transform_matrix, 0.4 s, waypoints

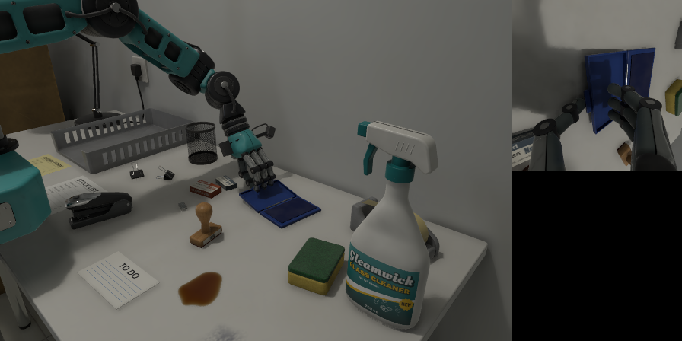R 192 601 27, 50 -3 -86, 85 -15 50, 28, tips 0 -22 122, 19 20 123, 0 20 123, -19 20 123. Camera 734 49 414, -64 65 -41, 72 70 -2
matrix: 0.142 0.853 0.503 0.192 0.989 -0.146 -0.030 0.601 0.048 0.502 -0.864 0.027; gripper: 0.028; thumb: 0.000 -0.022 0.122; index: 0.019 0.020 0.123; middle: 0.000 0.020 0.123; ring: -0.019 0.020 0.123

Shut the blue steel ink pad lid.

matrix: 0.163 0.872 0.461 0.220 0.983 -0.185 0.002 0.595 0.087 0.453 -0.887 0.076; thumb: 0.000 -0.023 0.122
